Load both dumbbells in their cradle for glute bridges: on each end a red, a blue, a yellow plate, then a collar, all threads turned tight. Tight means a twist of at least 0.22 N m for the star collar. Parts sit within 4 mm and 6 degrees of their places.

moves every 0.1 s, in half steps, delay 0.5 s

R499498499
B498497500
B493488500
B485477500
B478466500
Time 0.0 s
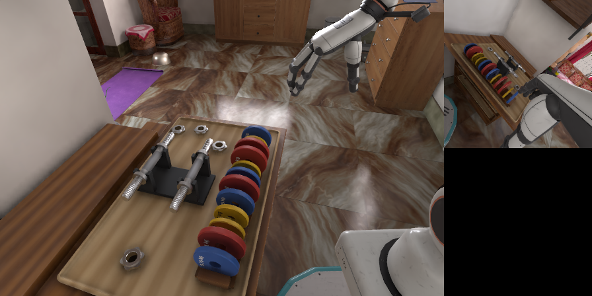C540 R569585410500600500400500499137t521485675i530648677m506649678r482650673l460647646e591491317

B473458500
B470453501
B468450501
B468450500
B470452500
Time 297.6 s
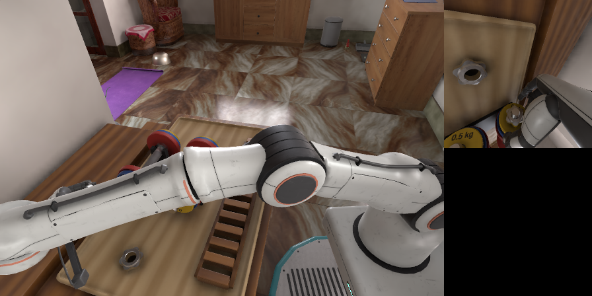C540 R430627353552533579425562523064t521508676i521624678m509562605r486557594l469555585e521566317

R503500503499500501500
hold
hold
R504498502503500509500t501504500i500497500
R504496502505500517500t501510500i500491500
R507494502506500521500t500513500i500488500
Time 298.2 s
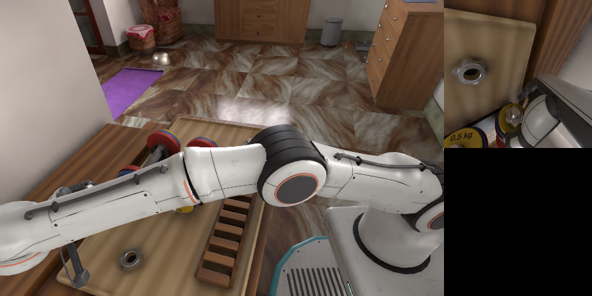C540 R430627353551533579425562523064t521508676i521624678m509562605r486557594l469555585e521566317

R507496502505500520500t500513500i500488500
R504498502504500513500t500511500i500488500
Rt500510500i500490500
Rt500497500i500495500
Rt500504500i500494499l501500499
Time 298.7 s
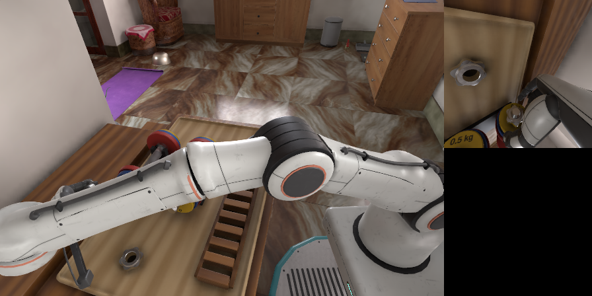C540 R431627354548536580419553525052t522516676i522616678m509562605r486557594l469555585e525560317

Rt501517498i502482497m500500496r500501497l501501497
Rt500514499i501487498m500500495r500500496l501501496
Rt500507499i500493499r500500496
Rt500504500i500498501m500500497r500501496l500500497
R503500506t500497500i499504501m500500497
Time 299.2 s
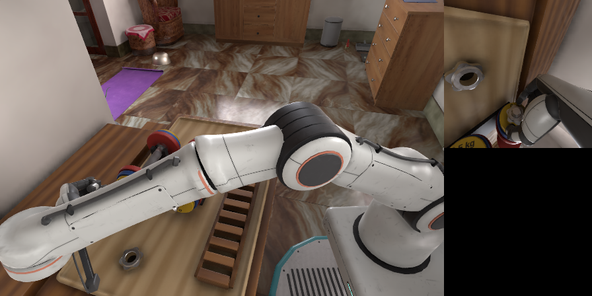C540 R431627354546537581416548526040t522523676i522606678m509562605r486557594l469555585e526557316

R504500507t500498501i499503501m500501500r500501500l500499500
R504500510m500500503r500500502l500500502
R505500512r500499503
Rm500500503l501500502
Rm500500502r500500502
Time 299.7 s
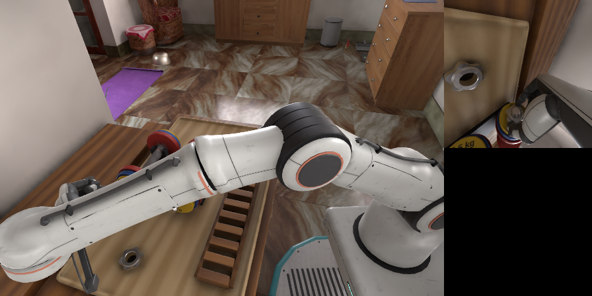C540 R431627353546537581416548526027t522531676i522596678m509562599r486558588l470556580e526557316

hold
Rm500500502l500500501
Rt499501500i500498500
Rt499504499i500495499m500501500r500500499l500500499
R507500513t499505499i500494499m500501498
R505500514501498501500i500494499r500500498
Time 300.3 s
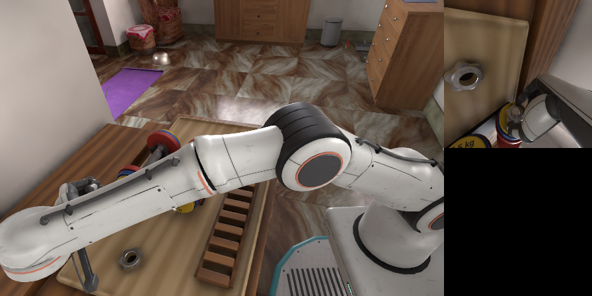C540 R431627353546537581416548526028t523531677i522599678m509561603r486558592l470556583e526557316

R505502514501498504500m500500498l500500499
R505502514501500507500t498505500
R507502513502500511500
R508502512505498520500
R509500513507498529500
R509502513509498530500
R508502514509498530500
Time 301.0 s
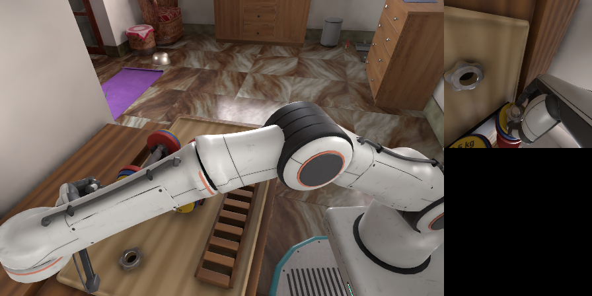C540 R431627354545537581415545526026t523531676i522596677m509562601r486558590l469556581e527556316

R505502514506498524500
R505502514504498516500
R505502514504498513500
R505502512504498513500
R505502512504498513500
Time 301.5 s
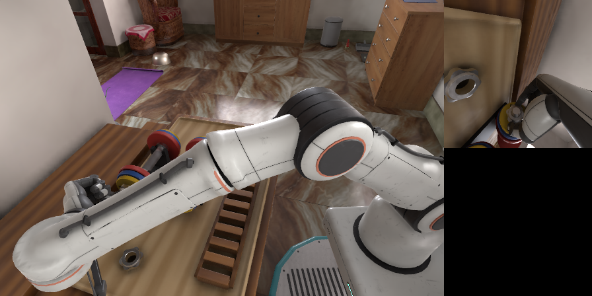C540 R431627353536541584407523529025t519532676i522595677m509562600r486558590l469556581e533549315

R505502512504498513500
R507502513506498519500
R507502513509498527500
R507502513508496523500
R505502512505496514500
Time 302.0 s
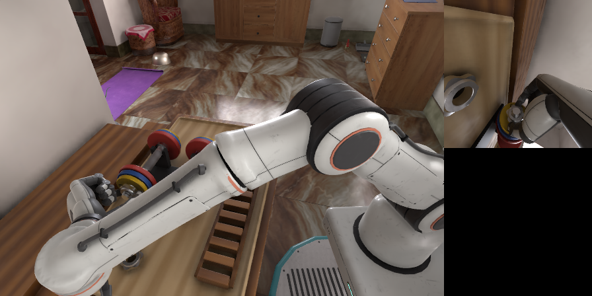C540 R431627354532542585405512530025t519532676i522595677m509562600r486558590l469556581e534547315

R504502513504498513500
R504502513504498513500
R501498501500500500500
hold
hold
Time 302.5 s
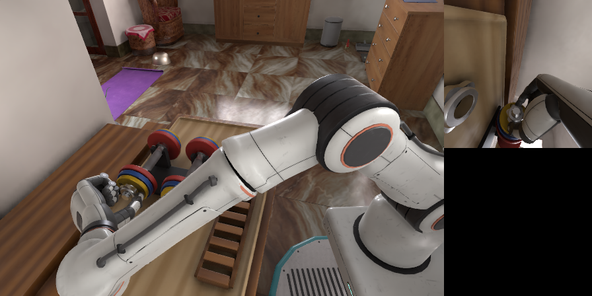C540 R432627353524542587405493529026t519532676i522595677m509562600r486558590l469556581e536546314

hold
hold
hold
R503496503500498500500t502502500i500499500
R503496503499496499500t500499500i500501500
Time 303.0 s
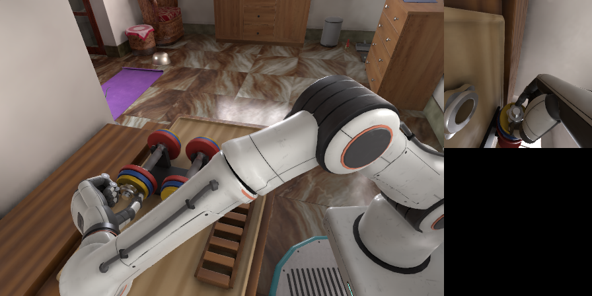C540 R432627353524542587405492530025t518532676i522595677m509562600r486558590l469556581e536546314

R501496501497496497500
R500496500499498496500t500498500i500502500
R500496500499500496500t500497500i500502500
R500498497499500496500t500496500i500504500
R500498497t501491500i499512500m500500502r500500502l500500501
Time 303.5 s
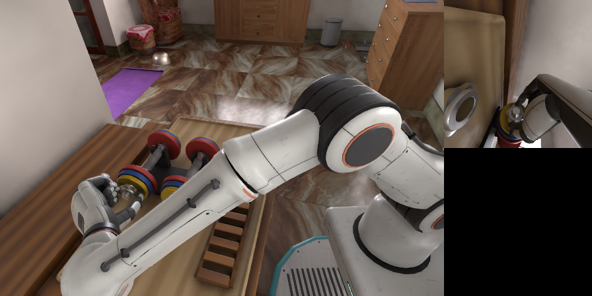C540 R432627353523543587404494529026t519532676i522596678m509562600r486558590l469556581e536545314

R500498497499500496500t502490500i499516500m500500503r500500503l500500502
R500498500499500496500t502493500i499511500m500500504
R501498501499500496500r500500502l501500502
R503500500499500501500t501499500m500500502
R503498500501500507500
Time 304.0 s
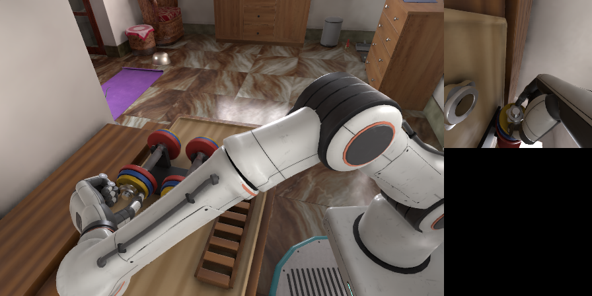C540 R431626353525542587404498529038t519525676i522605678m509562601r486557591l469556582e536545314

hold
hold
hold
R500498503t500506500i500495500
R501498504499500499500i500490500
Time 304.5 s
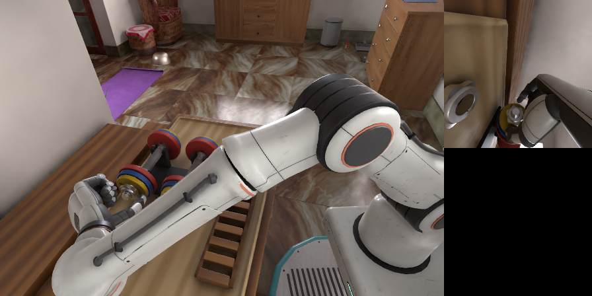C540 R431626352525543587404498529047t521520676i521613678m509562605r486557593l470556584e536546314

Ri500495500
R501498504500500497500t500504500i500496500
R501500504t500504500i500497500
R503500506t500504500
R505498506
R504498507t501511498i501489498m500500497r499500498l500500498
